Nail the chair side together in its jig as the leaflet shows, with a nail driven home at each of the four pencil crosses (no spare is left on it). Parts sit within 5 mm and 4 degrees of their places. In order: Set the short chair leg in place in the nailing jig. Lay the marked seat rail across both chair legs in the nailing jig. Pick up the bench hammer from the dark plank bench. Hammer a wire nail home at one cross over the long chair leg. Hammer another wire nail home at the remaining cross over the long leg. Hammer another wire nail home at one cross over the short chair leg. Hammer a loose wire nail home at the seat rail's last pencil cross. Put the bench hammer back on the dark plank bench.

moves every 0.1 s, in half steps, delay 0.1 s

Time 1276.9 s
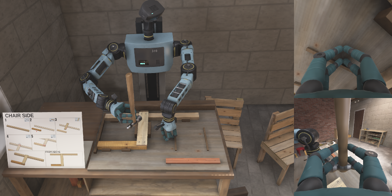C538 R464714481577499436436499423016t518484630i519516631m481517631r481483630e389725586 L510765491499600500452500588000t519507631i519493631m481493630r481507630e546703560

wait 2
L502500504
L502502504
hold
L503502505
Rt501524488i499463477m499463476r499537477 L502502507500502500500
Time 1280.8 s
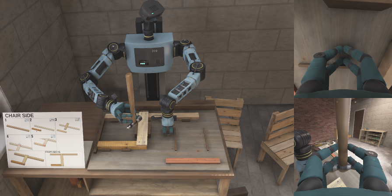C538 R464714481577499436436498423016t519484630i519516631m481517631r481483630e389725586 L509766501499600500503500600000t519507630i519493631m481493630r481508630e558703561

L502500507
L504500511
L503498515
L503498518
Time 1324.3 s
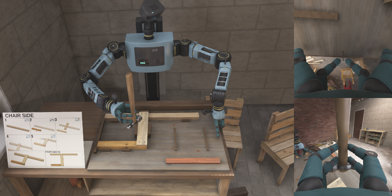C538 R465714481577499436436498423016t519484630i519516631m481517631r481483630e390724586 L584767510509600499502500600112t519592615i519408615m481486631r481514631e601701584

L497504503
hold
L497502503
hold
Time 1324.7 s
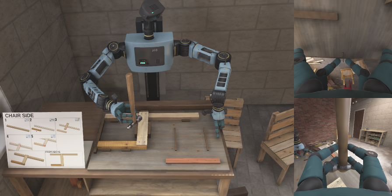C538 R465714481577499436436498423016t519484630i519516631m481517631r481483630e390724586 L583768510508600500502500600112t519592615i519408615m481486631r481514631e601702584

L500502503
L500502503
hold
hold
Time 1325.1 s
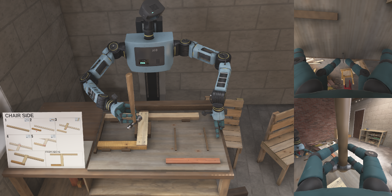C538 R465714481577499436436498423016t519484630i519516631m481517631r481483630e390724586 L583768510508600500502500600112t519592615i519408615m481486631r481514631e601702584

hold
hold
L497498503
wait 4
L497496503
hold
hold
hold
L500498503
hold
Lm500506500r500492500
Lr500493500
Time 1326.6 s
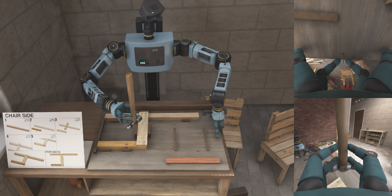C538 R465714481577499436436498423016t519484630i519516631m481517631r481483630e390724586 L583768511508600500502500600112t519592615i519408615m481486631r481514631e601702584

Lr500495500
hold
hold
hold
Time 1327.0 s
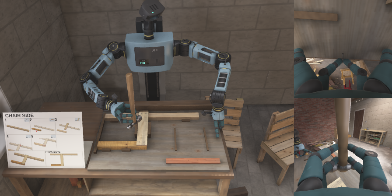C538 R465714481577499436436498423016t519484630i519516631m481517631r481483630e390724586 L583768511508600500502500600112t519592615i519408615m481491631r481508631e601702584

Lm500501499
Lm500502499r500500499
hold
Lm500502499r500499499
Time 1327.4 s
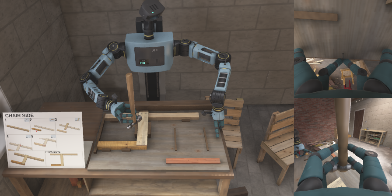C538 R465714481577499436436498423016t519484630i519516631m481517631r481483630e390724586 L583768511508600500502500600112t519592615i519408615m481492631r481509631e601702584

hold
Lr500498500
Lm500501500
Lr500497500
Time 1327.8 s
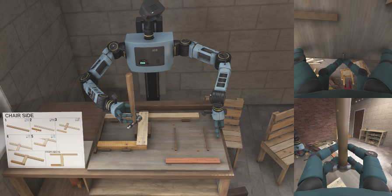C538 R465714481577499436436498423016t519484630i519516631m481517631r481483630e390724586 L583768511508600500502500600112t519592615i519408615m481492631r481509631e601702584

Lm500500501
Lr500497500
hold
L500496503
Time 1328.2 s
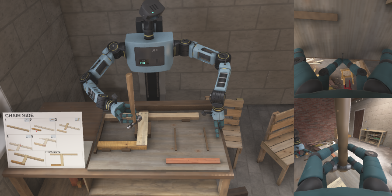C538 R465714481577499436436498423016t519484630i519516631m481517631r481483630e390724586 L583768511508600500502500600112t519592615i519408615m481491632r481507631e601702584

L500494503
L500492503
L500492503
L500490503
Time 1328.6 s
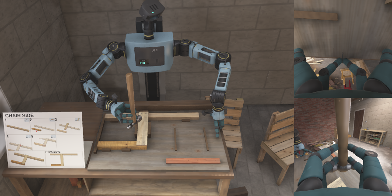C538 R465714481577499436436498423016t519484630i519516631m481517631r481483630e390724586 L583768511508600500502500600112t519592615i519408615m481491632r481507632e601701584

L499490502
L497488503
L495488503
L489490504
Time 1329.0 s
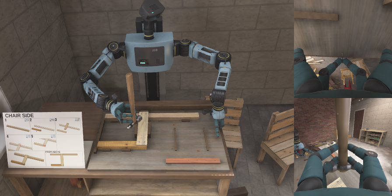C538 R465714481577499436436498423016t519484630i519516631m481517631r481483630e390724586 L583766511508600500502500600112t519592615i519408615m481491632r481507632e601701584

L483490504
L478492505
L475492505
L473492503
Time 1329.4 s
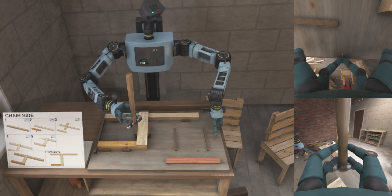C538 R465714481577499436436498423016t519484630i519516631m481517631r481483630e390724586 L580765511509600500502500600112t519592615i519408615m481491632r481507632e601701584

L473492503
L475492505
L475492505
L475492505
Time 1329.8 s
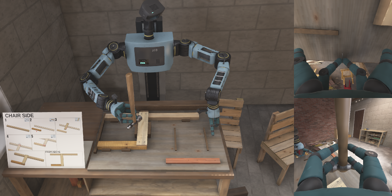C538 R465714481577499436436498423016t519484630i519516631m481517631r481483630e390724586 L576764511509600500502500600112t519592615i519408615m481491632r481507632e600701583

L478492505
L483494504
hold
hold
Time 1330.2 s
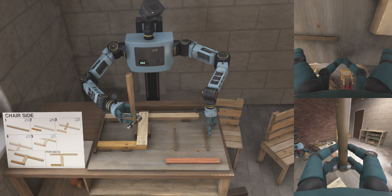C538 R464714481577499436436498423016t519484630i519516631m481517631r481483630e390724586 L572763511509600500502500600112t519592615i519408615m481491632r481507632e599700582

L497498503
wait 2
L497494503500498503500
L495488503500496506500
L490478502501494508500
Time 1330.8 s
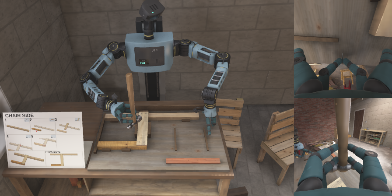C538 R465714481577499436436498423016t519484630i519516631m481517631r481483630e390724586 L571762511507600500501500600112t519592615i519408615m481491632r481507632e599700582

L485468503499490510500
L480462502498488514500
L476458503498486517500
L473460503498486517500
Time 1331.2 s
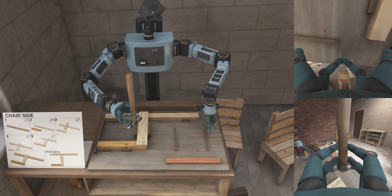C538 R464714481577499436436498423016t519484630i519516631m481517631r481483630e390724586 L568756511499600500494500600112t519592615i519408615m481491632r481507632e600699582

L469462505498484517500
L462468510498484517500
L456472512497482516500e506492502
L453474512497482516500e503492505
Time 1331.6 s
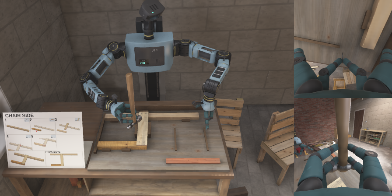C538 R465714481577499436436498423016t519484630i519516631m481517631r481483630e390724586 L561751512489599498484501599112t519592615i519408615m481491632r481507632e601698583

L449474514496482517500e503494505
L449476514496482517500
L449476514496482517500
L450476515496482517500
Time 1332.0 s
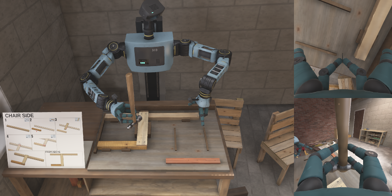C538 R465714481577499436436498423016t519484630i519516631m481517631r481483630e390724586 L553747514481598494474501597112t519592615i519408615m481491632r481507632e601697584

L450478515496482517500
L447478515494482516500
L444480516494482516500
L435482518494484516500
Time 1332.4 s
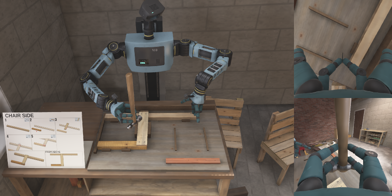C538 R465714481577499436436498423016t519484630i519516631m481517631r481483630e390724586 L544743516472595488463501593112t519592615i519408615m481491632r481507632e603697585

L426486521495486515500
L418488525494488513500
L414490527494488513500
L411492527494490513500e486498483
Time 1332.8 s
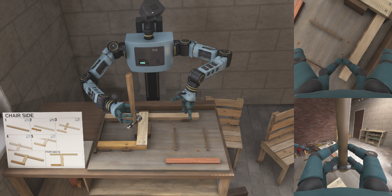C538 R464714481577499436436498423016t519484630i519516631m481517631r481483630e390724586 L528740519465592481454501589112t519592615i519408615m481491632r481507632e602698584

L411494527494490513500e481498479
L411494527492490512500e478498476
L411492527491490513500e477502475
L411492527491490513500e469498471
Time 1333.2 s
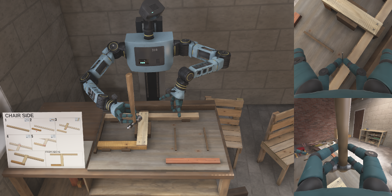C538 R464714481577499436436498423016t519484630i519516631m481517631r481483630e390724586 L514740523461589476449501586112t519592615i519408615m481491632r481507632e599697581

L411492527494490513500
L414494527494490513500
L420494526492490512500
L436494522495492509500
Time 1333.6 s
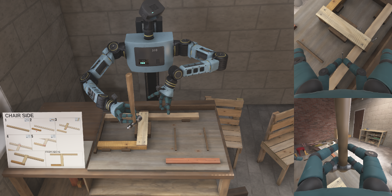C538 R464714481577499436436498423016t519484630i519516631m481517631r481483630e390724586 L497738527455584468443500582112t519592615i519408615m481491632r481507632e592697575

L454496516496494507500
L477496509
hold
L500498503
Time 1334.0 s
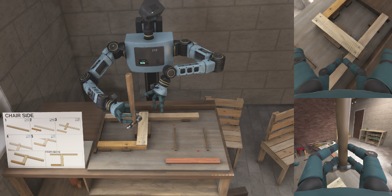C538 R464714481577499436436498423016t519484630i519516631m481517631r481483630e390724586 L491738529454582466440500580112t519592615i519408615m481491632r481507632e589697572

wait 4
L503500503
hold
hold
hold
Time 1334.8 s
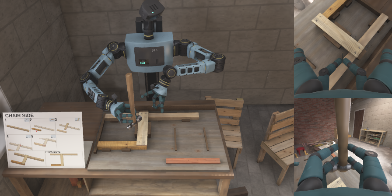C538 R464714481577499436436498423016t519484630i519516631m481517631r481483630e390724586 L491738529454582466440500580112t519592615i519408615m481491632r481507632e589697573

hold
L498498496499500502500
L491496479493498505500e491486495
L481492460488494511500e488474492
L474486444483494517500e485454493
L474480438480498523500e483440496
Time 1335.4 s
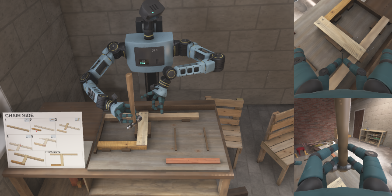C538 R464714481577499436436498423016t519484630i519516631m481517631r481483630e390724586 L489738525452579463439501580112t519592615i519408615m481491632r481507632e588695572

L479476445478506523500e485424503
L484476460479512524500e484414510
L490478475480516523500e479404516
L496484486483516520500e466398518
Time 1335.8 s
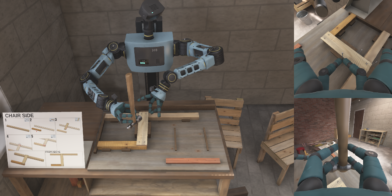C538 R464714481577499436436498423016t519484630i519516631m481517631r481483630e390724586 L484734515439566455442502581112t519592615i519408615m481491632r481507632e584678573

L501486493484514518500e452394522
L506488500487516515500
L509494511491518513500e485468511
L510498516491520513500e519514503
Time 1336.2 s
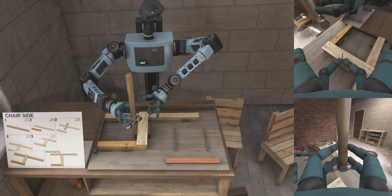C538 R464714481577499436436498423016t519484630i519516631m481517631r481483630e390724586 L484732513430555456449504586112t519592615i519408615m481491632r481507632e579665576

L515504523491524516500e540542500
L521506528490528518500e551558502
L525510535490532521500
L527512533491528516500
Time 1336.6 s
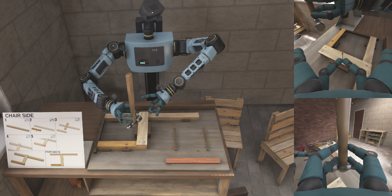C538 R464714481577499436436498423016t519484630i519516631m481517631r481483630e390724586 L486732517417544465463504593112t519592615i519408615m481491632r481507632e588673577

L520508525494520513500
L511504515
hold
hold
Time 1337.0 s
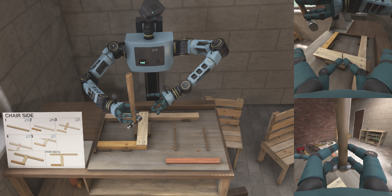C538 R464714481577499436436498423016t519484630i519516631m481517631r481483630e390724586 L490733521411537473473505596112t519592615i519408615m481491632r481507632e592677579

hold
L506504490500502503500
L512510474500502506500
L523522449502502510500
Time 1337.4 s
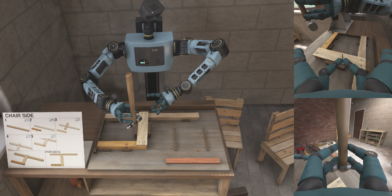C538 R464714481577499436436498423016t519484630i519516631m481517631r481483630e390724586 L490734520410536474474505596112t519592615i519408615m481491632r481507632e591678578

L530532425504502514500
L527538410501498517500
L515538405499494520500
L497536405496488523500
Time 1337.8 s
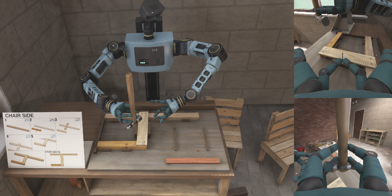C538 R464714481577499436436498423016t519484630i519516631m481517631r481483630e390724586 L494738508408530476475501597112t519592615i519408615m481491632r481507632e588684573

L480534407493484523500
L468532415493482520500
L460528429494484516500
R503498503 L455524448
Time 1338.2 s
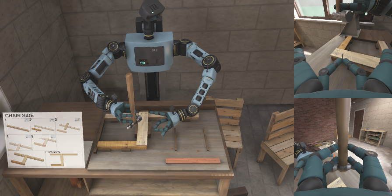C538 R464714481577499436436498423016t519484630i519516631m481517631r481483630e390724586 L491745489407516468468500595112t519592615i519408615m481491632r481507632e575701565

R506502502 L452520464498494506500
R511510502 L451516474
R517516502 L453514478
R521522500 L461510485
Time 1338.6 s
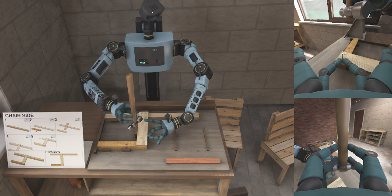C538 R466715481577499436436498423016t519484630i519516631m481517631r481483630e391725586 L483749482407512465465500594112t519592615i519408615m481491632r481507632e563707562

R524524500 L469508490
R524526500 L478504495
R526524501 L486502498
R526524501
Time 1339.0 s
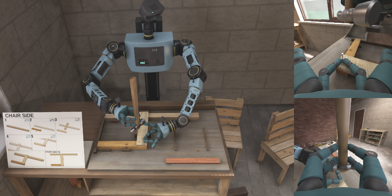C538 R470720480577499436436498423016t519484630i519516631m481517631r481483630e395729585 L477751479407512465464500593112t519592615i519408615m481491632r481507632e557710561

R526526501
R524526500
R521522500
R518518500e515514492
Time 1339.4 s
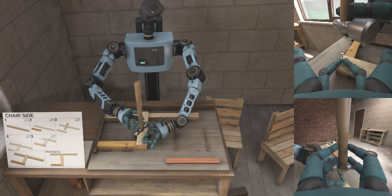C538 R473725480577499436436498423016t519484630i519516631m481517631r481483630e397731584 L476751479407512464464500593112t519592615i519408615m481491632r481507632e557710561

R514512502
hold
hold
hold
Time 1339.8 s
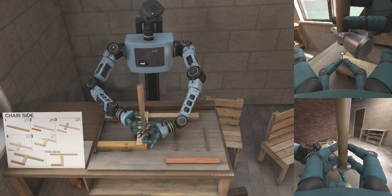C538 R476728479577499436436498423016t519484630i519516631m481517631r481483630e399733583 L476751479407512464464500593112t519592615i519408615m481491632r481507632e558710561

hold
hold
hold
L500498506
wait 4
L500500506
hold
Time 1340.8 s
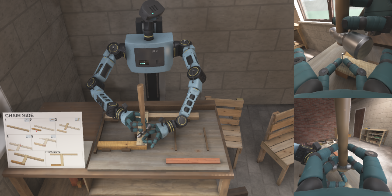C538 R476728479577499436436498423016t519484630i519516631m481517631r481483630e399733583 L476751479407512464464500593112t519592615i519408615m481491632r481507632e558710561

L502502507
hold
hold
L500500503
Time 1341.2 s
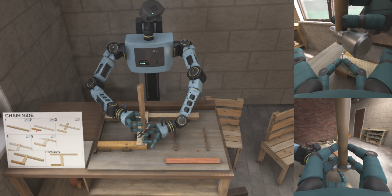C538 R476728479577499436436498423016t519484630i519516631m481517631r481483630e399733583 L476752480407512464464500593112t519592615i519408615m481491632r481507632e558710561

hold
L499500504
L500500506
hold
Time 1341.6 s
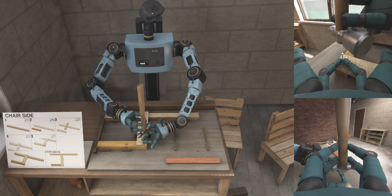C538 R476728479577499436436498423016t519484630i519516631m481517631r481483630e399733583 L476752480407512464464500593112t519592615i519408615m481491632r481507632e558711561

hold
hold
R499554502
R498594499
